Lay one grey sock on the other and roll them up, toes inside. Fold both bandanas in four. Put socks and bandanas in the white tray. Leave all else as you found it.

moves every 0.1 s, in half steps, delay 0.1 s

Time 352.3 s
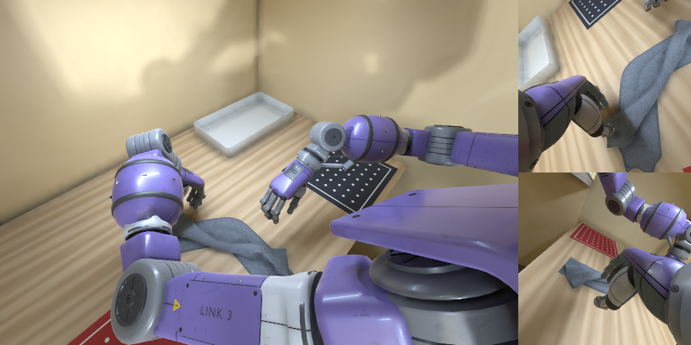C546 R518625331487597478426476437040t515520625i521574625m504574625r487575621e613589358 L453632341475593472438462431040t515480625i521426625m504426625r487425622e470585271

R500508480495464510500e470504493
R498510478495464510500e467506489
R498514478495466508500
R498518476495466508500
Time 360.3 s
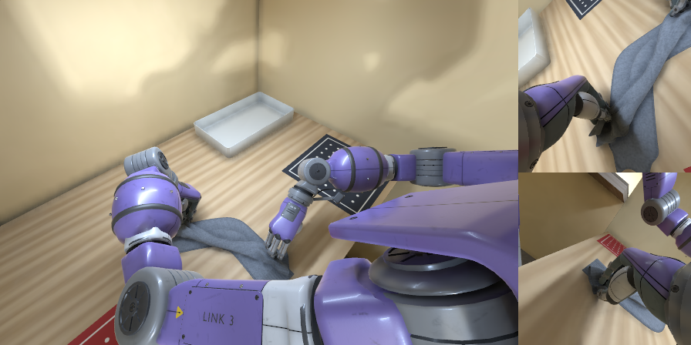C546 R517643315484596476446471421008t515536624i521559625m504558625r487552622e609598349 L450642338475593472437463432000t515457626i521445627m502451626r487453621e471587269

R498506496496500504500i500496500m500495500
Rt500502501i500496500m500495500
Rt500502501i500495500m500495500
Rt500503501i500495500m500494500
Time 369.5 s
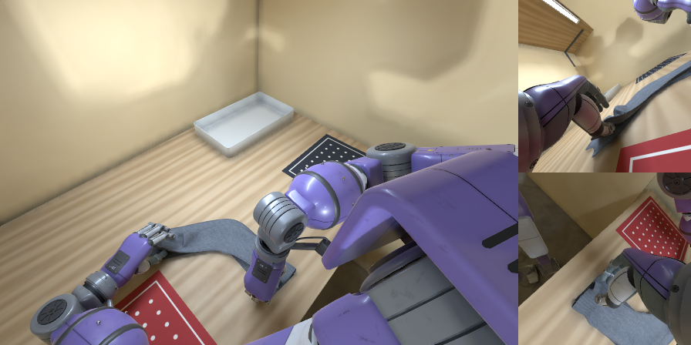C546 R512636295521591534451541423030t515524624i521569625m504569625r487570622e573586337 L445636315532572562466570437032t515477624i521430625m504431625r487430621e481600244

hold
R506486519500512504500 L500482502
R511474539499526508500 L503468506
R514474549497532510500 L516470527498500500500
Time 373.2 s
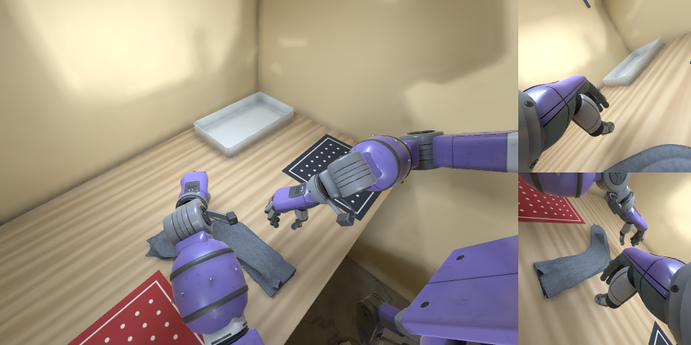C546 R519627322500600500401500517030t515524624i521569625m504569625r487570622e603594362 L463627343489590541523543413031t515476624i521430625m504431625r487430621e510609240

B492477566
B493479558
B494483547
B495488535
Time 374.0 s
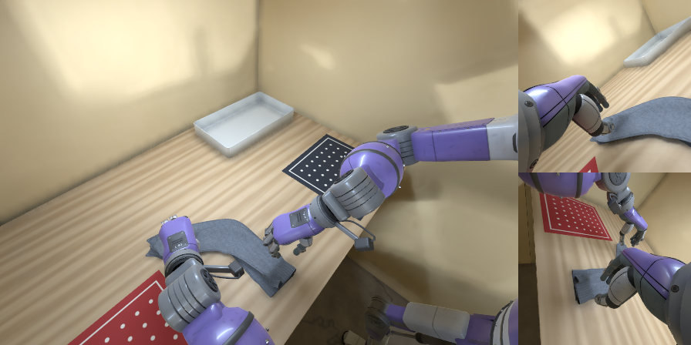C546 R519627308500600500400500495030t515524624i521569625m504569625r487570622e592594365 L460627315481590538542543420031t515476624i521430625m504431625r487430621e528609225

hold
hold
R494504495500512498500 L492504505488506497500
R487510493498526496500 L481508510478514494500
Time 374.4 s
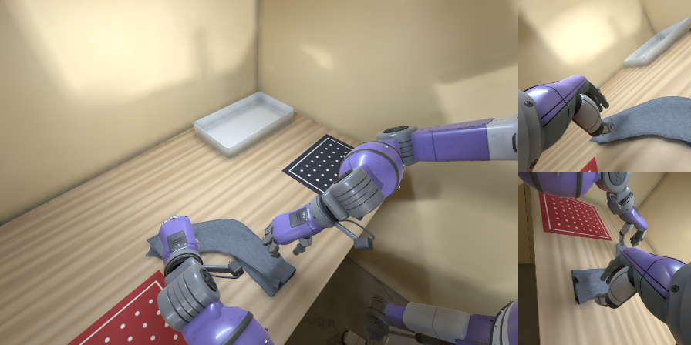C546 R519627307500600500400500499030t515524624i521569625m504569625r487570622e592595363 L459627316482592535541540418031t515476624i521430625m504431625r487430621e526608226

R483512490498532496500 L477508510475516492500
R483512490498532496500 L479510510473516490500
R485510491498530496500 L481508510473516492500
R485512491498532496500 L479510510473518492500
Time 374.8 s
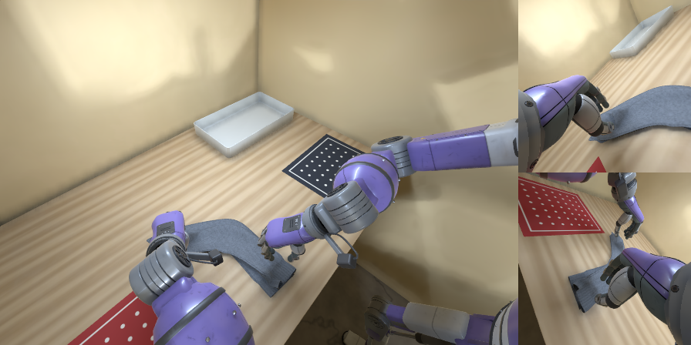C546 R515630305504600498403504522030t515524624i521569625m504569625r487570622e587598355 L455630317492598518532520407031t515476624i521430625m504431625r487430621e515600234

R483514490500532496500 L477512512473518492500
R481514490500530496500 L475514512473516492500
R483514490498530496500e477502464 L477514512473514492500
R485514491498528496500 L481512512476514494500
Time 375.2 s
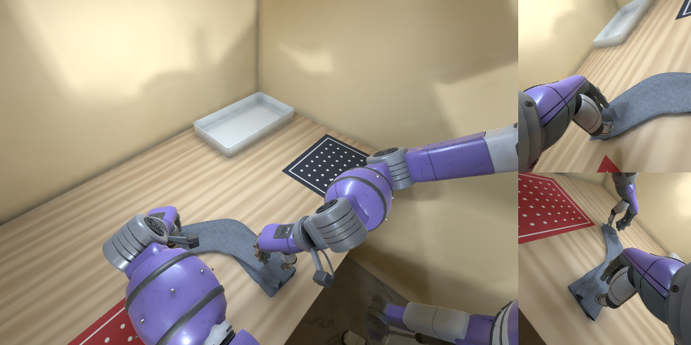C546 R511633303507600496411508544030t515524624i521569625m504569625r487570622e582600347 L450633319500600498520498402031t515476624i521430625m504431625r487430621e507590248

R490508495500516498500 L487506507486510497500
hold
hold
R500500500500500500500
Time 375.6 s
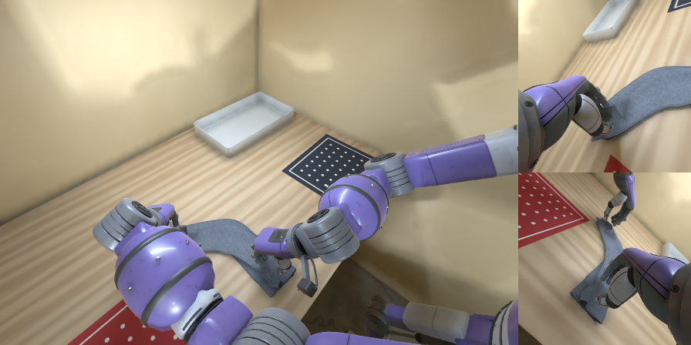C546 R510634302507600496414509551030t515524624i521569625m504569625r487570622e581600344 L448634320501600492516492402031t515476624i521430625m504431625r487430621e505585253

R500502500 L500504500
R500516500 L498516500
R500532500 L498530500498500500500
R500538502 L500538500
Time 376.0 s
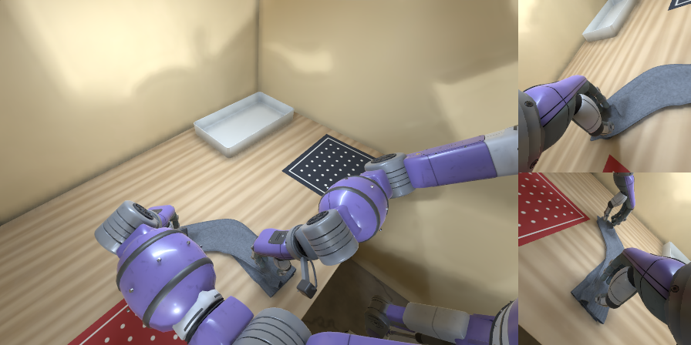C546 R510637302507600496414509551030t515524624i521569625m504569625r487570622e582601344 L448637319501600491516491402031t515476624i521430625m504431625r487430621e506586254

R500536500 L500536500
R500524500 L500524498
R500510500 L500512498
R502508500 L500508498
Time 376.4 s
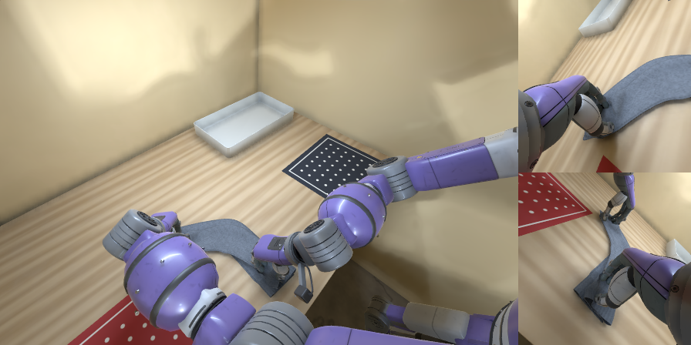C546 R510642302507600496414508551029t515524624i521569625m504569625r487570622e583602343 L448642319501600491516491402030t515476624i521431625m504431625r487430621e507586255

L500508498
Ri501501501 Lm501499500
R504506504 L502508498498496500500
R514506525500488498500 L508508497498486500500
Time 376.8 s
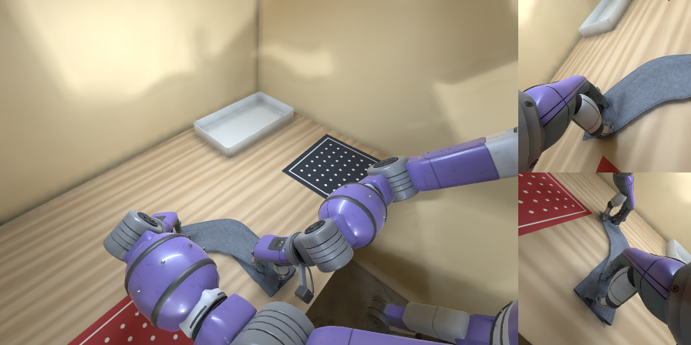C546 R510642303507600496414508551029t515524624i521568625m504569625r487570622e584603343 L448642320501600492517492402030t515476624i521431625m504431625r487430621e507587255

R526506550500476498500i500502500 L516508495498476500500m500499501
R534506571500468498500m500501500 L522508496498468500500
R537506580498464498500 L526508496498464498500t500497500i500501500r500504500
R535504581498464498500i499503501m499502501 L531508493498464498500t501493499i500503500m500501500r500506500
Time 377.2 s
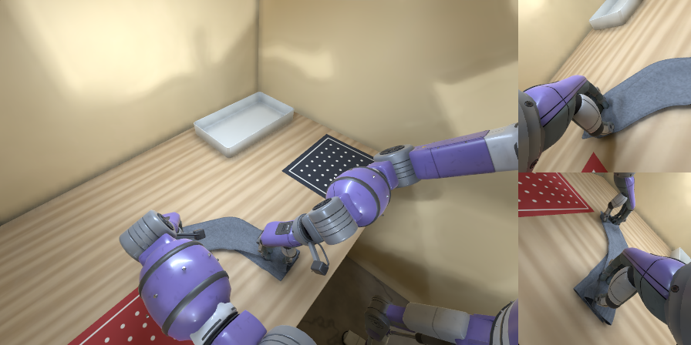C546 R516642316507600497405508530029t515524624i521568625m504569625r487570622e594601358 L452642319503600492538492408029t515475624i521431625m504431625r487431621e510594248

R531504579500464496500 L537508491498464500500t501493499i500504500m500502500
R526504575500464498500 L539506489500462500500r500503500
R524506574500462498500 L537506489500462498500t500499500m500501500r500502500
R520504574500462498500 L539506487498462498500t500501500m500501500r500502500
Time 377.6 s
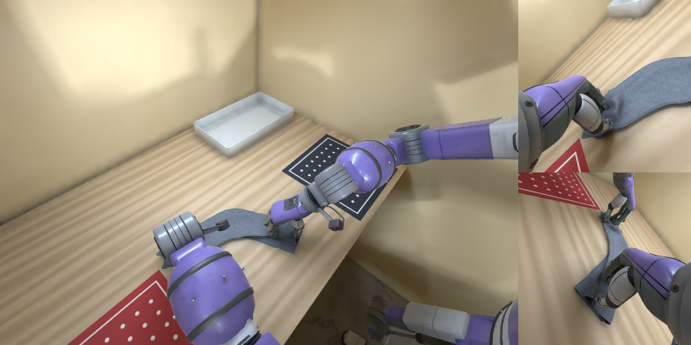C546 R522642332508600500400508503031t515524624i521570626m504570625r487570622e606595372 L460642317504600494562492422020t516469623i521435625m504433625r487436621e516601242

R516504572500464498500 L541506488498462498500r500502500
R512504569500462498500i500501500 L543504488498462498500t499502501
R508504565500462498500 L545504486498462498500i500499500
R505504561500464498500m501500500 L545504486500462498500
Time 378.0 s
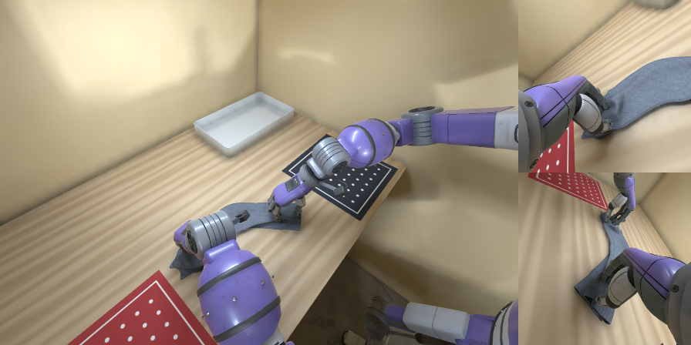C546 R524642346508600502404508475031t515524624i521570626m503570626r487570622e612587380 L469642315506600495581492443022t515471624i521435625m504434625r487438621e522607239

R501504558500464498500 L547504486500462500500r500501500
R497504552500464498500i501500500 L547504486498462500500
R494504550500462498500 L547504486498462498500
R490504545500462500500 L549502486498462498500
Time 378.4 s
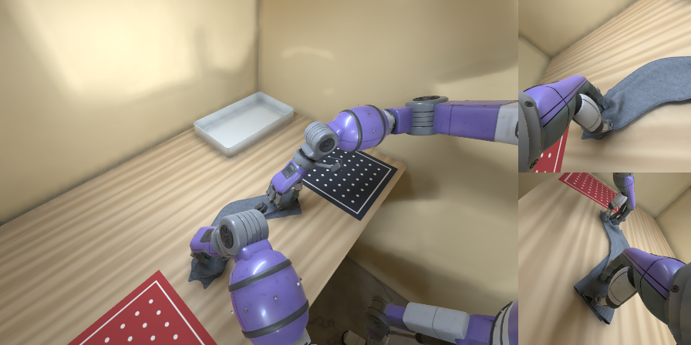C546 R523642357508600504415509449031t515524624i522570625m505570625r487570622e611582383 L479642312507600497594492468023t515472624i521434625m504433625r487439621e530612239

R486504541500464500500 L551502486498464498500
R481504538500462498500 L556504485500462500500
R477504534502462498500i499500500m499500500 L555502487500462500500
R478504526502462500500 L553502489498462498500
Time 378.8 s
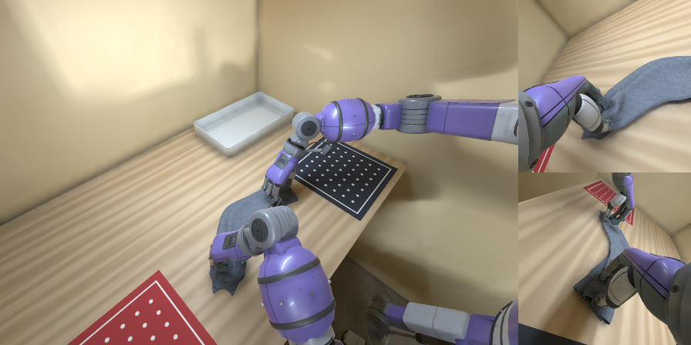C546 R519642365506600506432509427030t515524624i521569625m504569625r487570622e603581381 L490642309508600500600492495023t515472624i521434625m504433625r487439621e538617241

R478504520500462500500 L549504488498462498500
R478504518500462498500 L549504488500462500500
R479504514502468498500 L545502490500468500500
R485504509502480500500m500501501 L529502495498480498500
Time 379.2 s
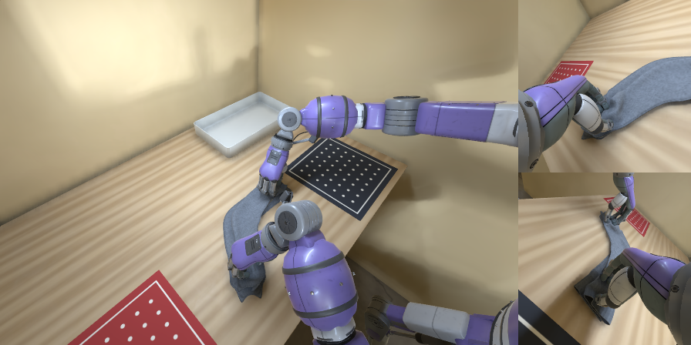C546 R515642369504600507454508412030t515524624i521569625m504569625r487570622e591579375 L500642307507600502597492521023t515472624i521434625m504433625r487439621e546620245

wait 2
L502502500
hold
Rm500502501
hold
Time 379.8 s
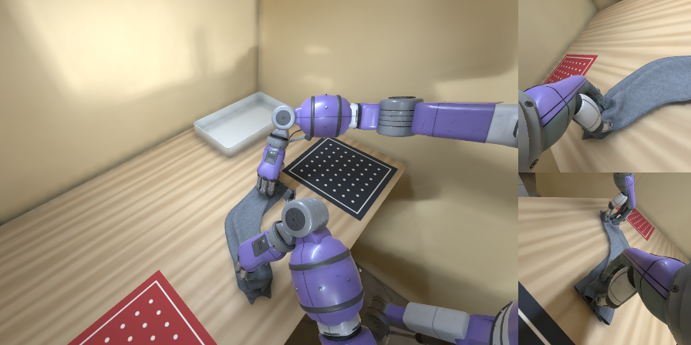C546 R514642370504600507457508410030t515524624i521569625m504569625r487570622e589578374 L502642307508600502597492525023t515472624i521434625m504434625r487439621e547620246

Ri500502501
R500500500 L500500500
R500484500500502500500 L500484498500502500500
R498468498500508500500 L498468496500508500500
R498470496500520500500i501500500 L498472496500520498500
R500482496500532500500i500499499m500499499 L500486496498532496500t500504500i500497500m500497500r500491500
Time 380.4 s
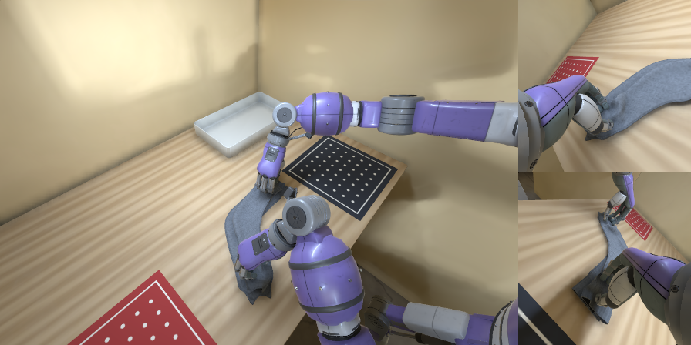C546 R514639369504600507454508411031t515524624i521570626m504570626r487570622e591577376 L502639306508600501597492522023t515472624i521434625m504434625r487439621e546620246

R500492496500536500500 L500494498496536496500
R498492496500538500500 L498494498498538496500
R498494496500538500500 L498494498498538496500e477492468
R501498494500538500500 L500496496498538496500
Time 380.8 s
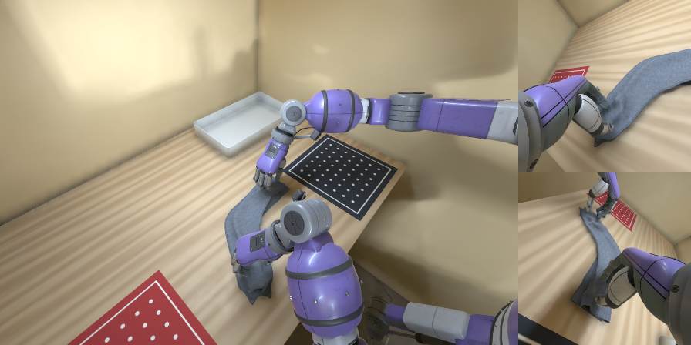C546 R514636368506600506430509429030t515524624i521569625m504569625r487570622e599578380 L502636305511599497599489493029t515475624i521431625m504431625r487431621e541618239

R501498494500538500500e523496512 L498496496498538496500
R498498496500538500500 L499498494498536496500
R498498496500538500500 L499498494498536496500
R501502494500536500500 L500498496498538496500
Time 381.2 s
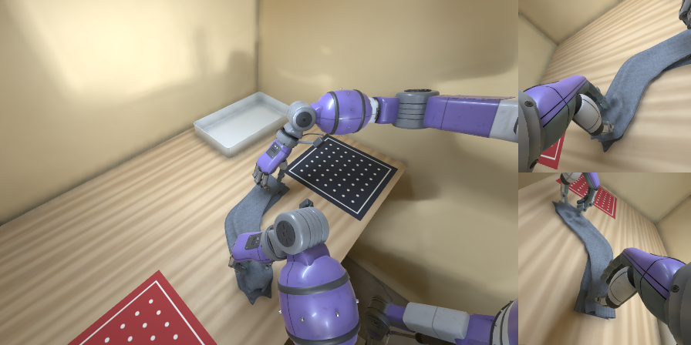C546 R514635367508600505413509452030t515524624i521569625m504569625r487570622e603578382 L502635304512599492593486466029t515475624i521431625m504431625r487430621e537616233

R499502494500538500500 L500498496498538496500
R498504496500538500500 L498500496498536496500
R500504496500538500500 L498500496498536496500
R501504494500538500500 L500500496498536496500
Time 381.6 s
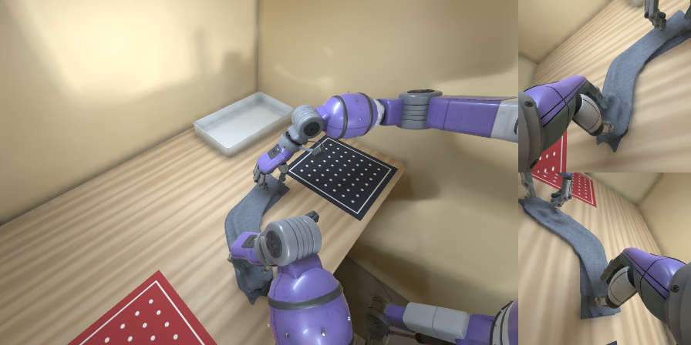C546 R513636366509600503403509478030t515524624i521569625m504569625r487570622e606579382 L502635303512598487579482441029t515475624i521431625m504431625r487430621e533613228

R499504494500536502500 L500500496498538496500
R498502496500532502500 L500500496498538496500
R500502498500522500500 L498500496498538498500
L500500496498536498500
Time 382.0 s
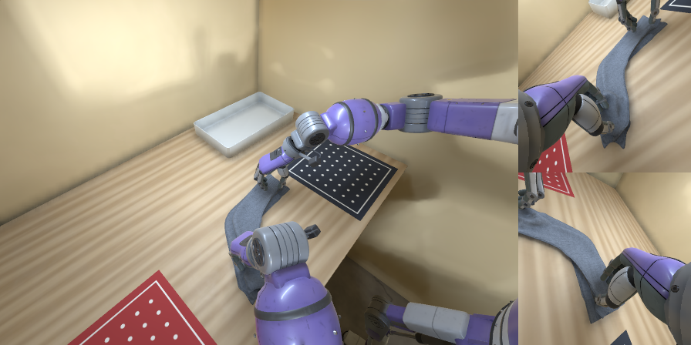C546 R513636365508600500400508504030t515524624i521569625m504569625r487570622e606581382 L502635302510598482558479421029t515475624i521431625m504431625r487430621e529610224

L500502496498536496500
L500502496498538496500
L500502496498536496500
L500502496498534496500
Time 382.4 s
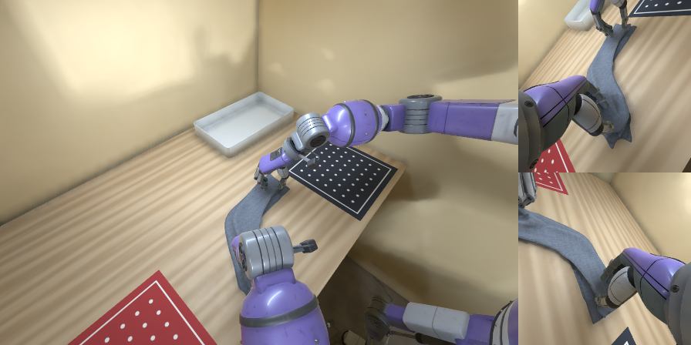C546 R513636365509600500400509505030t515524624i521569625m504569625r487570622e606581381 L502635301507597478533477408029t515475624i521431625m504431625r487430621e526607222

L500502498498520498500
hold
hold
R500502500 L500502500
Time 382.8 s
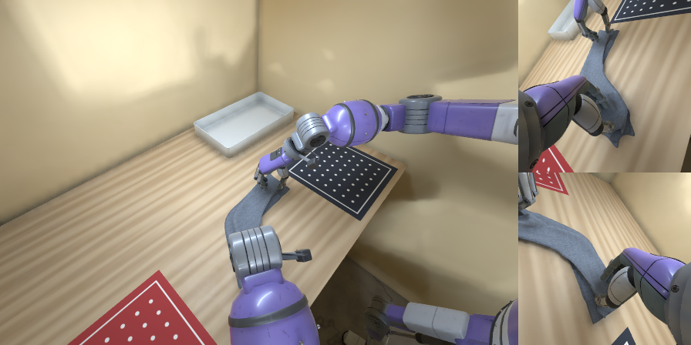C546 R513636365509600500400509505030t515524624i521569625m504569625r487570622e606581382 L502636300505597476521476405029t515475624i521431625m504431625r487430621e524606222

R500512500 L500510500
R500524498 L500520498
R502528498498500500500 L500526498
R502526498 L498524498
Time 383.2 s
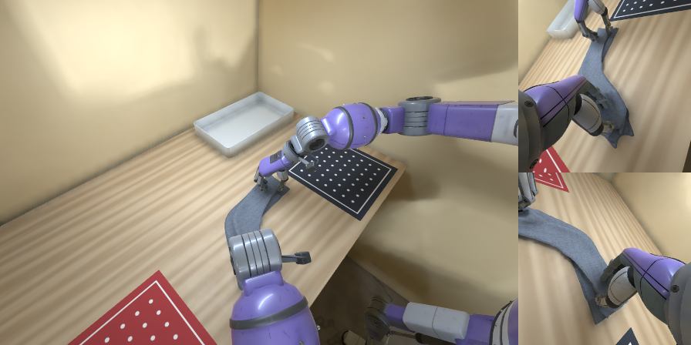C546 R514640365509600500401509505030t515524624i521569625m504569625r487570622e606583381 L502639300505597476521476405029t515475624i521431625m504431625r487430621e526606221

R500518500 L500518500
R500510500 L500510498
L500506498
R502506500 L500506498i500499501m500500501
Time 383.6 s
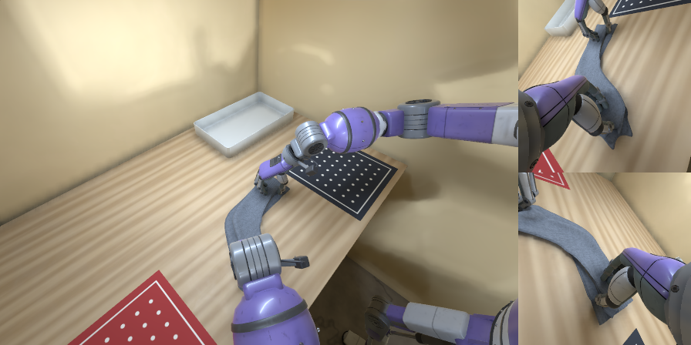C546 R514642365508600499400508505030t515524624i521569625m504569625r487570622e606584380 L502641300505597477521476405029t515475624i521432625m504431625r487430621e526607221

Ri500501501m500501501
R500508500500498498500 L502506498498498498500
R492508503500486498500 L518506498498488498500
R484508505500474498500m500502501 L536504499498474500500i500498500
R480508504500468498500i501504501 L548504500498468500500i501497500m499498500
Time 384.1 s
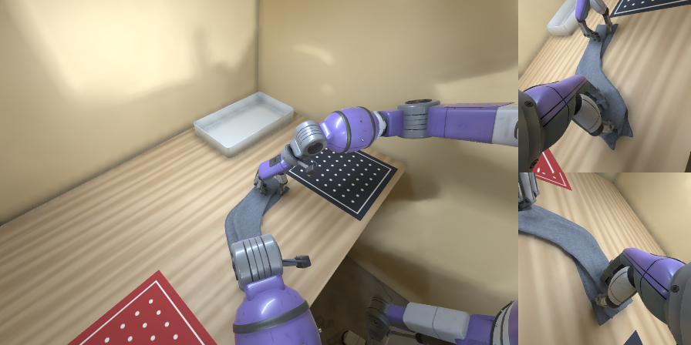C546 R512642365508600500400508498027t515524624i521566625m504567625r487570622e604583380 L504641300507597477527476407028t515476624i521432625m504432625r487430621e529609221

R478506502500468498500m500504501 L554502499498468500500m499498501
R478506498500468498500i501506501 L556502499498468500500i501497501
R479508492500466498500i500506501m500504501 L556502501500466498500
R479508486500464500500i500507501m500504502 L558500499500466498500
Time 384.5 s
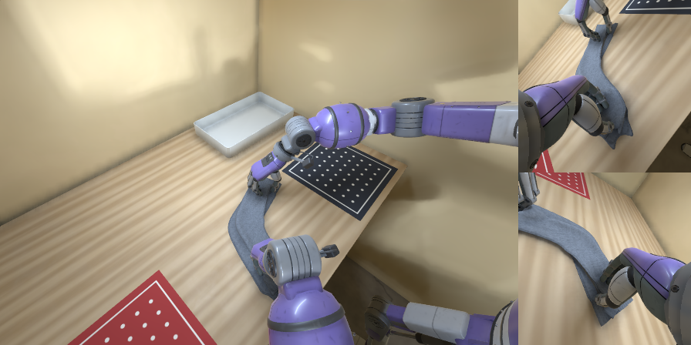C546 R507642365508600502404509474028t515524624i521567625m504568625r487570622e598581378 L516641300512597479549476416030t515476624i521430625m503431626r487430621e537614221

R482508480500464500500 L560500499498464498500m501499500
R484508473500464498500m500505502 L560498499498464500500i500499500
R487508467500464498500i501506501 L558498499498466500500
R489508461500464498500 L558498497500466500500
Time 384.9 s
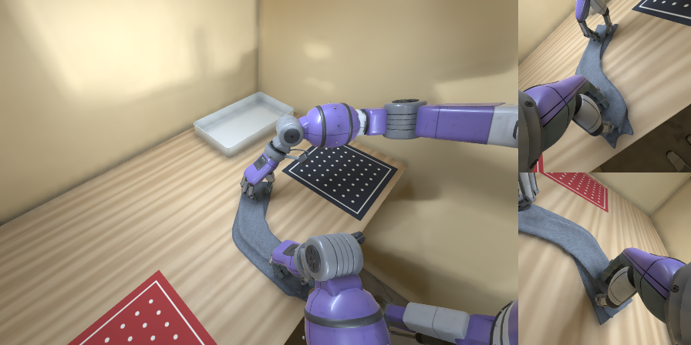C546 R503642361507600504414508450030t515524624i521569625m504569625r487570622e591581374 L529641300517597483569476432031t515476624i521429626m504430626r487430621e547618224

R494508457500466498500 L558500497500466500500m500501500
R496508457500468498500 L553504497500470498500i500501500
R497508462500472498500i500504501 L547506496500474498500i500502500
R500508476500482498500 L528504498498484500500
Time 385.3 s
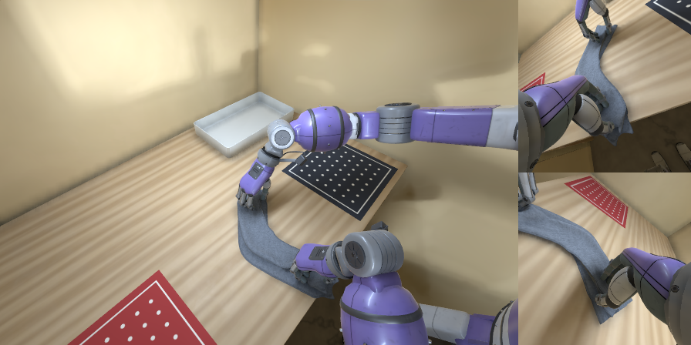C546 R502642353505600506429508431031t515524624i521570625m504570625r487570622e586581370 L541641300521597488584476451031t515476624i521430626m504430626r487430621e558622226

L510502499498494500500
Ri500503501m500503501 L500502500i499501499
hold
Lm499500499
